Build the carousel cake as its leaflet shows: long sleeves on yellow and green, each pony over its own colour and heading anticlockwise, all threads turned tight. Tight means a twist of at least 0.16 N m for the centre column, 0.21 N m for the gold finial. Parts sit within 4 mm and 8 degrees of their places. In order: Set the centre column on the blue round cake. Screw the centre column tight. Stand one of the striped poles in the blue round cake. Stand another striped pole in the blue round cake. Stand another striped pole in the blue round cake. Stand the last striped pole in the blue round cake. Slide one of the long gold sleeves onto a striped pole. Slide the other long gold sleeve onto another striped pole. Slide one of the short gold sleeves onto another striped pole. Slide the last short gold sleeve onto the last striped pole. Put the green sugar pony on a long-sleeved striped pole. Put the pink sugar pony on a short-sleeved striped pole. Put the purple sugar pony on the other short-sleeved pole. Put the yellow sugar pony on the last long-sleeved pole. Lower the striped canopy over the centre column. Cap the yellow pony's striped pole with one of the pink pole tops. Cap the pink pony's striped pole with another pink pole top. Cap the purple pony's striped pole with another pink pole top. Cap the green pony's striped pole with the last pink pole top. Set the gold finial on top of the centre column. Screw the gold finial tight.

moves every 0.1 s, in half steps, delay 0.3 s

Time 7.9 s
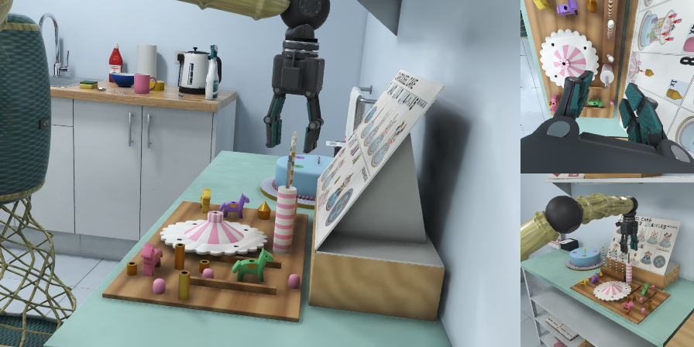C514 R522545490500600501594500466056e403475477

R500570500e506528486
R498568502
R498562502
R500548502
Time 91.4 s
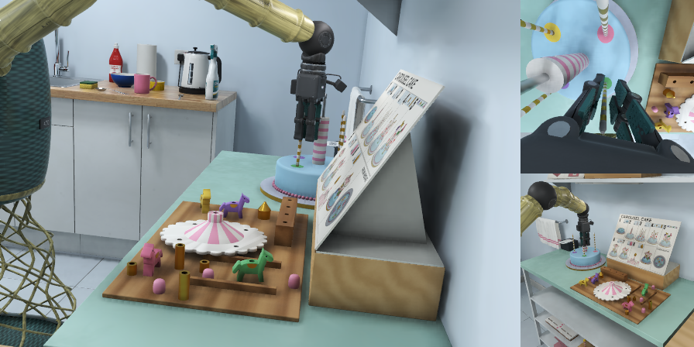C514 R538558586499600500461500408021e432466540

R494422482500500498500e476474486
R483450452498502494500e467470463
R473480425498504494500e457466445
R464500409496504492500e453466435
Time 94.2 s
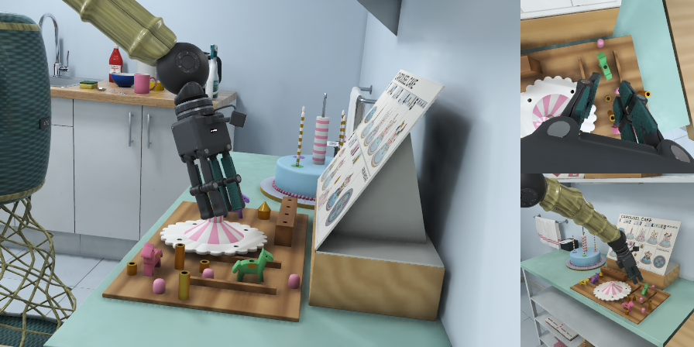C514 R492569461534591476442501419034e372450477

R475516436494504496500e488508484
R483510454496504496500e492506490
R492506476
R496500492
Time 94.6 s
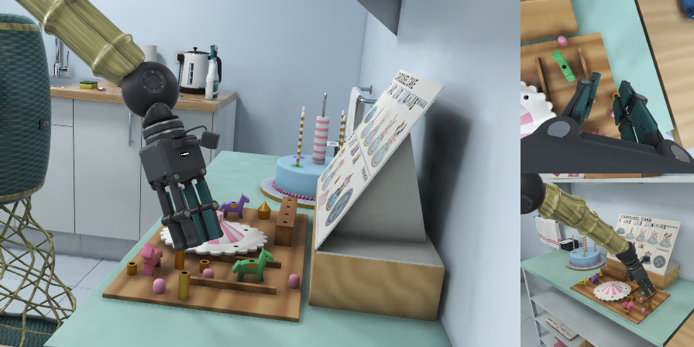C514 R484575442538588471439501421034e366453472

R500498500498500500500
hold
hold
R500518502
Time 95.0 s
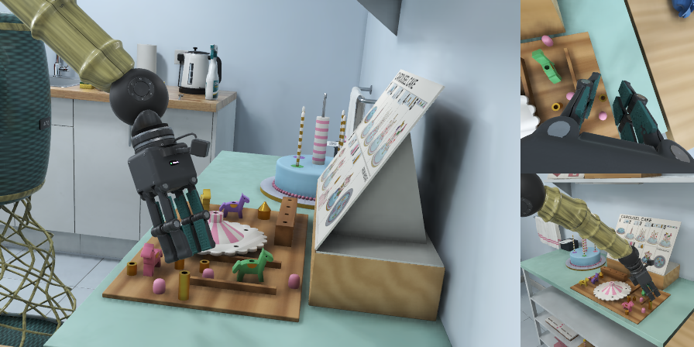C514 R483576437539587470438500422034e364454470

R498536504
R498544504
R498540504e524510502
R498530502e518510498
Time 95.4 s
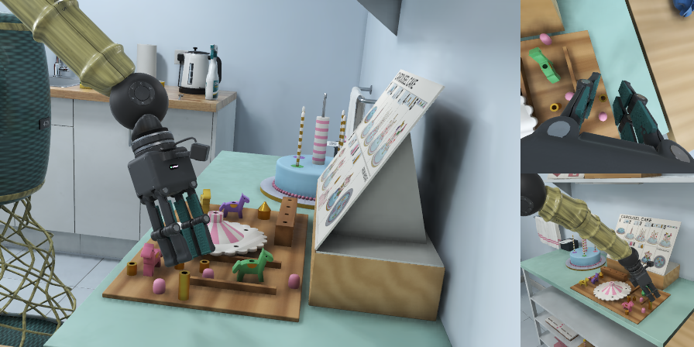C514 R482580437539587469438500422034e368454472

R498520502
R500508502
R500502502
hold
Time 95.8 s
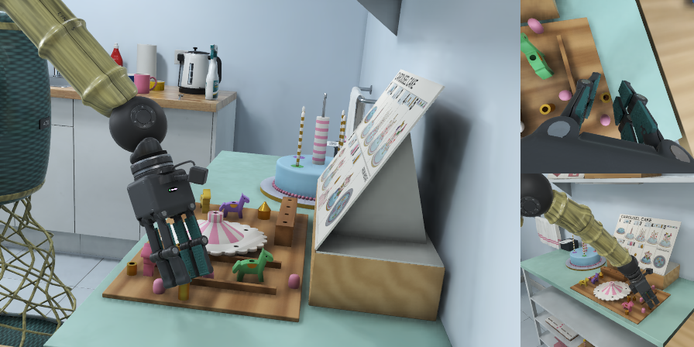C514 R482588437539587469438500422034e372456472

R500500500500500500466
R500498502
hold
hold
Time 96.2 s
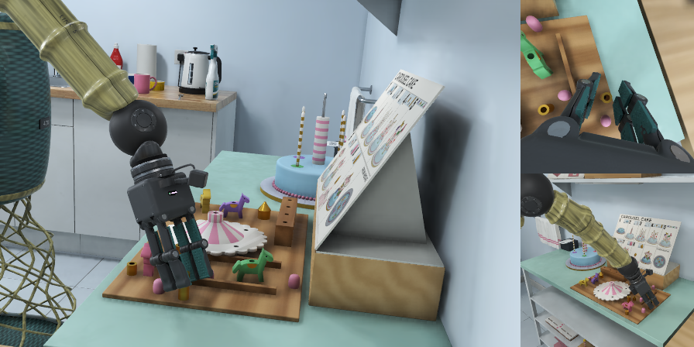C514 R482588437539587469438500422034e373456472

hold
hold
R500490500
R500472500
R498458502
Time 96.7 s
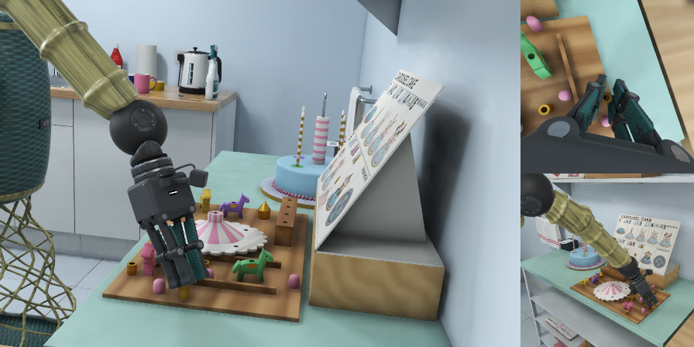C514 R482588437539587469438500422015e373456472

R498456502
R500464502e474496493
R502472502
R500482500
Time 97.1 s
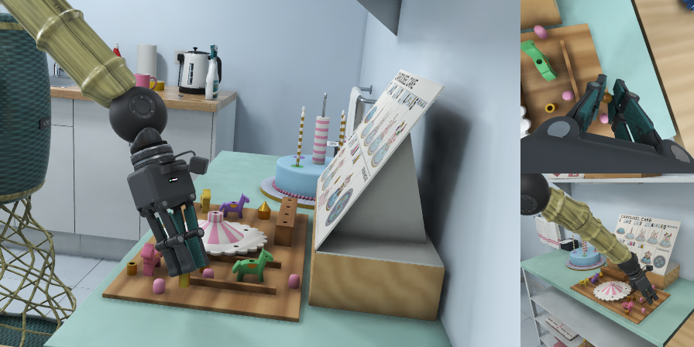C514 R482582437539587469438500422015e369454472

hold
hold
hold
hold
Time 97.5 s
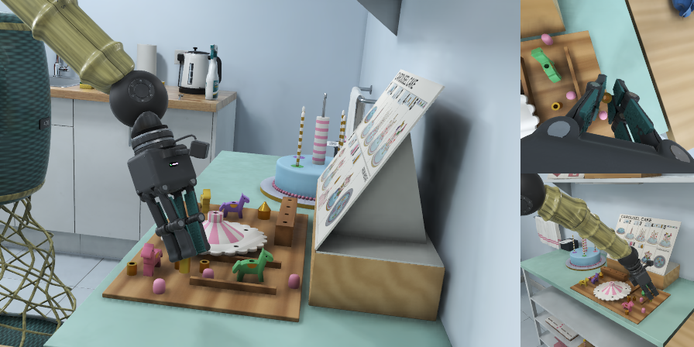C514 R482577437539587469438500422015e365454471

R512490526
R527482551
R539474575500502500500e539476543
R546470589500502500500e541476549
R548468591500502500500e543476553
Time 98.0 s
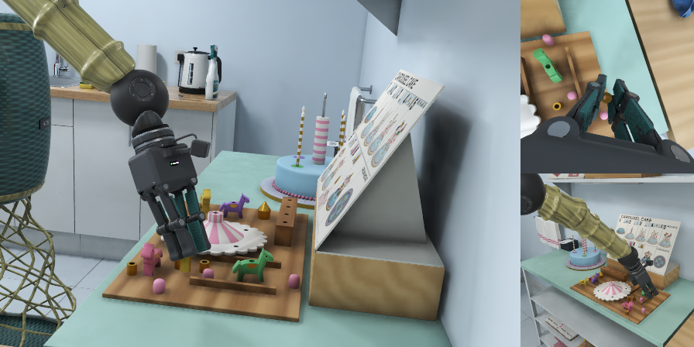C514 R484576441539587470438500422015e368451475

R548470589500502500500e541480551
R550472589500502500500e541482551
R550470591502502500500e539484553
R548468591502502500500e539484553
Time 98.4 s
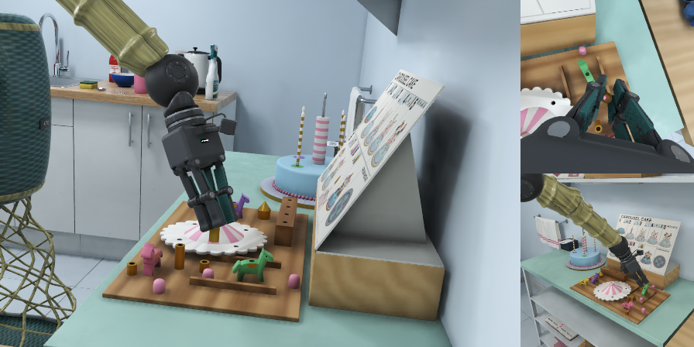C514 R493570457538587469437500423015e375447484

R548470589500502500500e537486551
R550470589500502500500e537490551
R550472589500502498500e537492553
R548470589500502498500e535492553
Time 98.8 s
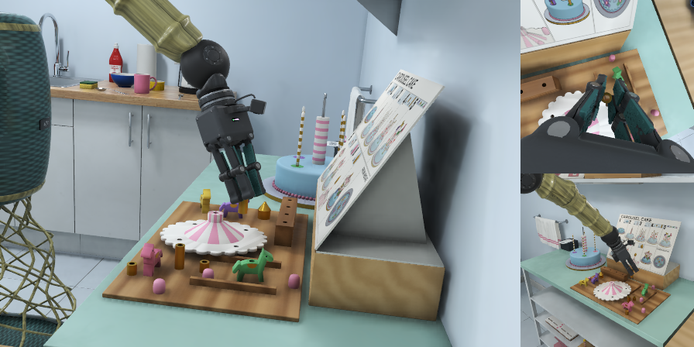C514 R504564476537587468435500424015e384443496

R548468589500502500500e535496553
R548470591502502500500e537498553
R550470589502502500500e535500553
R550470589500502500500e537502553
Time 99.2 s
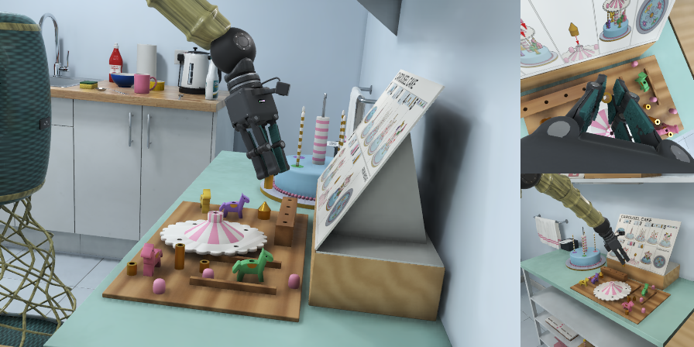C514 R514558495537587467434500425015e392441508

R548470589500502498500e535506553
R548470589500502498500e535506555
R548472589500502500500e537510555
R550470589500502500500e537512557
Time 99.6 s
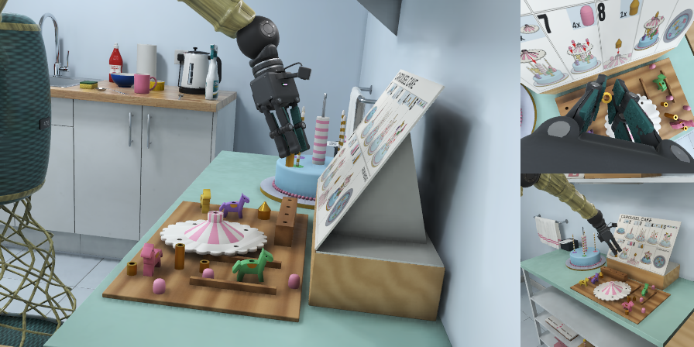C514 R525551515536587467432500426015e401441520

R550472589500502498500e537514557
R550470591500502498500e535516557
R548470591e537520559
R548470589500502500500e537524561
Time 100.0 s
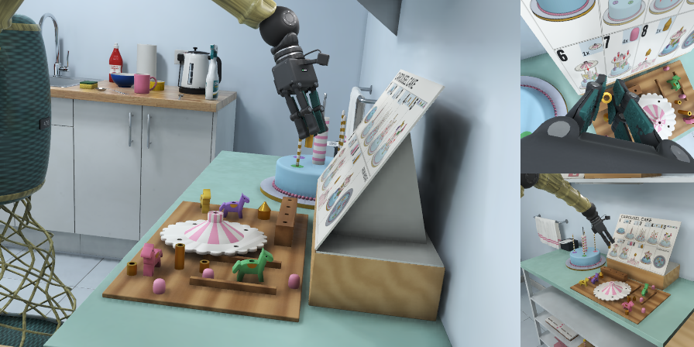C514 R537544537535587466431500428015e411444536

R548470589500504498500e537526561
R550470589
R550472589500502498500
R550472589
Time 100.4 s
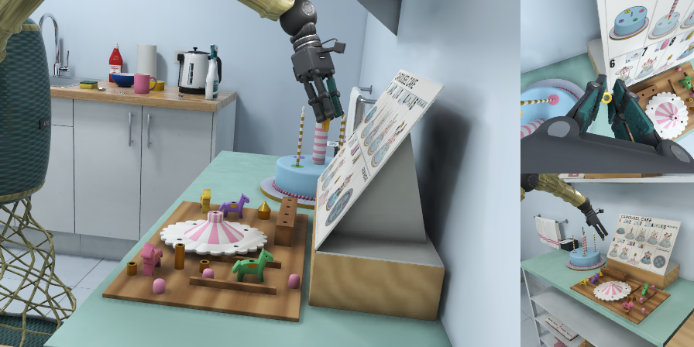C514 R548538557534587465429500429015e419449549

R546474591500502500500e539546563
R536484595e535546565
R524492600500502498500e527542569
R514494604e519536572
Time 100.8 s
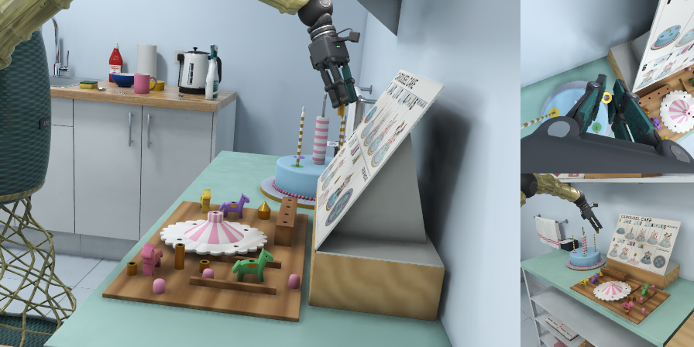C514 R558532574534587465428500431015e425455560

R508492602500502498500e515534570
R504496586e515532560
R503500566500502500500e511530548
R503510538e509520528
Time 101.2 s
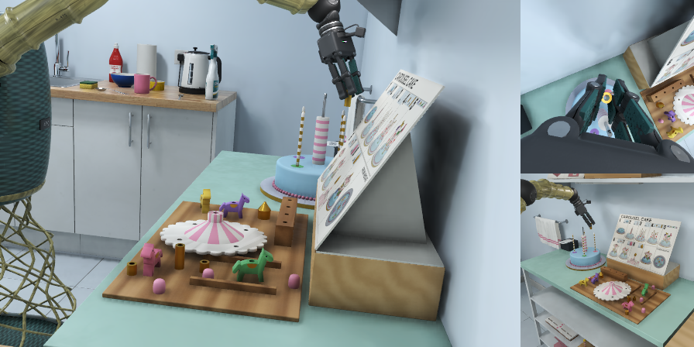C514 R564529595534587464427500432015e432465575

R500518516e504508510
R500514502e502502500
Re500500498
hold
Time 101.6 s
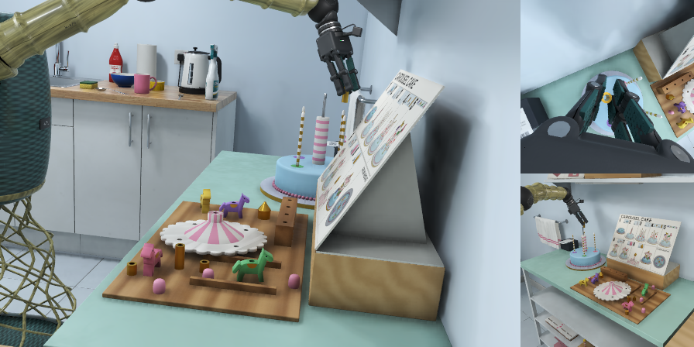C514 R565530610533587463426500433015e434471586

hold
R498504500
R498510502
R498512502
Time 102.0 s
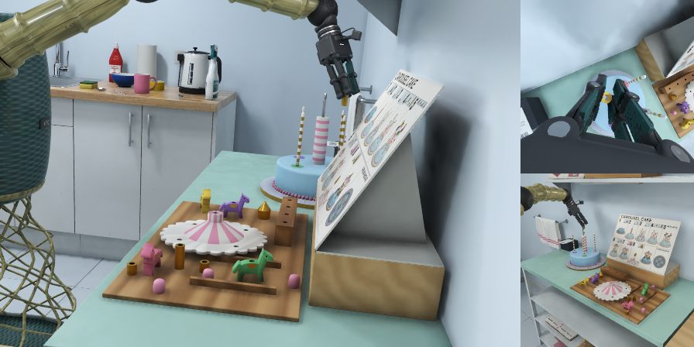C514 R565532611533587464426500433015e434471586

R500512500
R500514500
R500522500
R500538500
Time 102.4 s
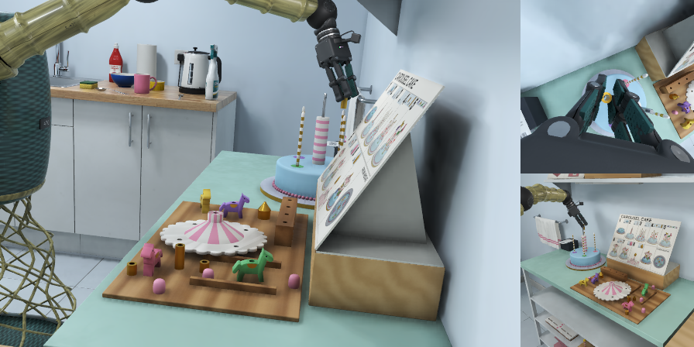C514 R564534611533587463426500433015e434471586

R500554500
R500568500
R500574500e512520496
R500578502e514524496
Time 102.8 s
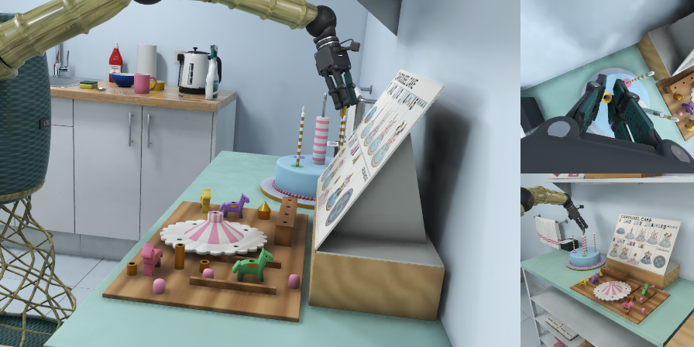C514 R564542611533587464426500433015e435473586

R498580500e512522500
R500572500e510520504
R500558502e510520502
R498542500
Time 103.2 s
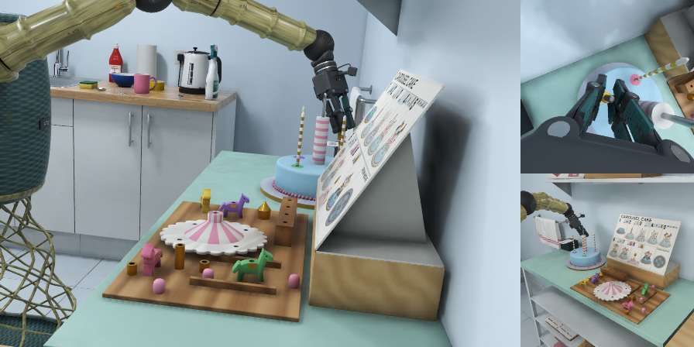C514 R564557611533587464426500433015e437476585

R500526500
R498510500
R498504500
hold
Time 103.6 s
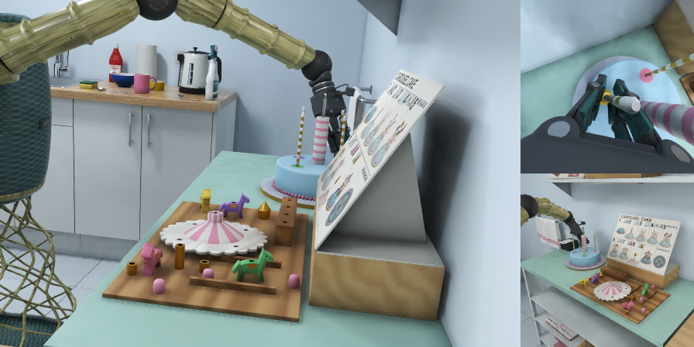C514 R564569611533587463426500433015e440481586

hold
hold
hold
R500498502500500500514
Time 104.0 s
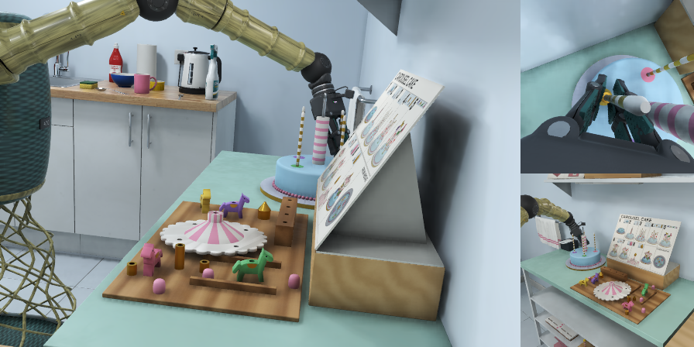C514 R564570611533587464426500433015e440481586

hold
R500500500
hold
R498488500
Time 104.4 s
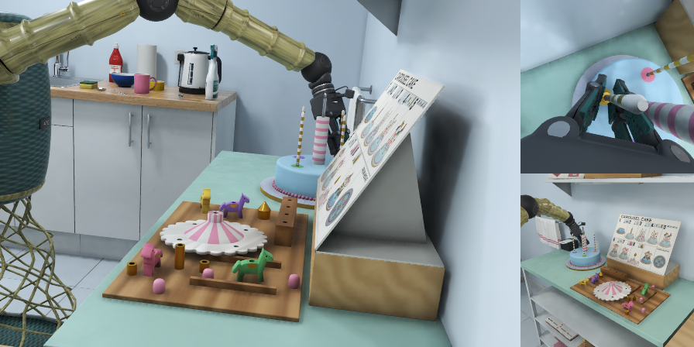C514 R564570611533587464426500433029e440481586

R498462500
R500430500
R500406500
R500396500e484470492
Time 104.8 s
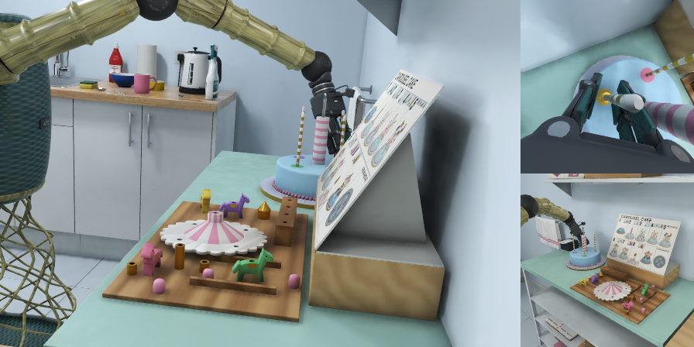C514 R564567611533587464426500433029e439480586

R500396500e486474492
R500406492e488478492
R498424476502500502500e490478480
R497440454504498504500
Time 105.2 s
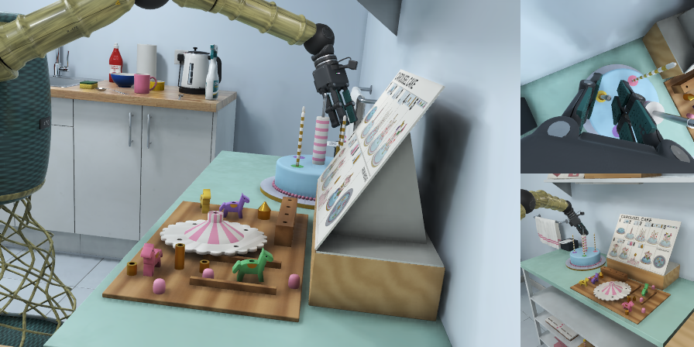C514 R564545611534587464426501433029e436473585

R497456424506496506500
R494474406508496506500
R488498398508496508500
R480516398508496510500e488476408
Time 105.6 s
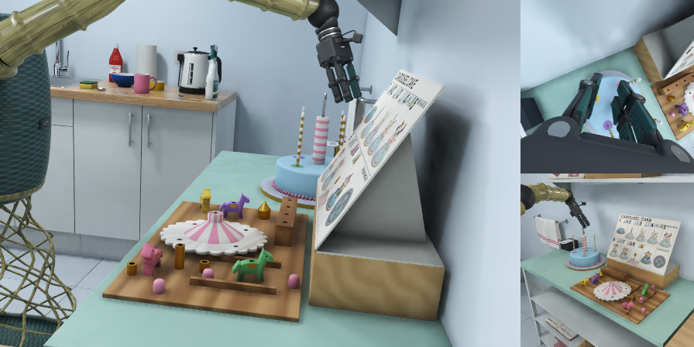C514 R564531601532589467427500432029e433467577

R466524405508496508500e480470404
R452526409508496508500e470466407
R444526413508496508500e466468409
R442528415508496510500
